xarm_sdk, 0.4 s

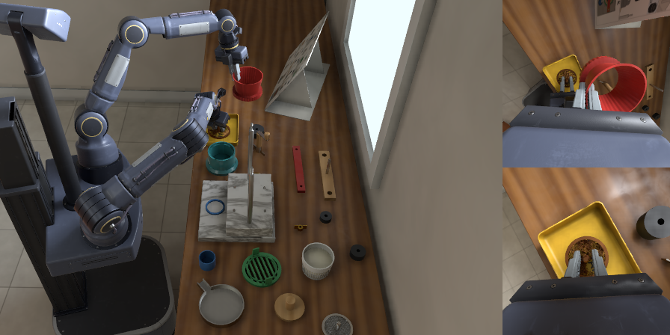R 524 263 26, 28 35 -89, 77 -63 0, 22. L 597 292 233, 15 -13 -98, 74 -65 20, 5. Base. Camera 201 -1245 1396, 20 66 -72, 96 -26 3
right.set_servo_cartesian([523.9, 262.7, 26.4, -179.9, -26.8, 50.7])
right.set_gripper_position(167)
left.set_servo_cartesian([597.3, 292.2, 232.8, 168.6, -0.2, 48.8])
left.set_gripper_position(36)
base.move(0.0, 0.0, 0.0)

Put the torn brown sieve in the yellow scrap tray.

right.set_servo_cartesian([524.0, 262.6, 26.4, -179.9, -26.8, 50.6])
right.set_gripper_position(268)
left.set_servo_cartesian([598.0, 292.3, 233.6, 168.5, -0.2, 48.8])
left.set_gripper_position(0)
